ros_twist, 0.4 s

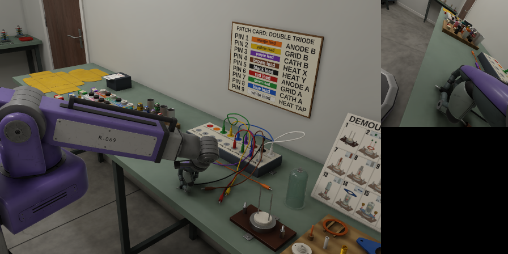R 459 -171 -4, -13 2 -99, 52 85 -5, 0, tips 18 37 103, 19 59 104, 7 32 73, -8 28 66, -17 30 58. Base. Camera -298 -803 708, 70 56 -43, 63 -78 1

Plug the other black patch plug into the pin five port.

twist: {linear: {x: 0.000, y: 0.002, z: 0.044}, angular: {x: 0.00, y: 0.00, z: 0.00}}
gripper: {position: 0.000}
thumb: {thumb_x: 0.000, thumb_y: 0.000, thumb_z: 0.000}
index: {index_x: 0.000, index_y: 0.000, index_z: 0.000}
middle: {middle_x: 0.000, middle_y: 0.000, middle_z: 0.000}
ring: {ring_x: -0.002, ring_y: 0.002, ring_z: -0.006}
little: {little_x: -0.001, little_y: 0.001, little_z: -0.004}
cmd_vel: {linear: {x: 0.000, y: 0.000}, angular: {z: 0.000}}
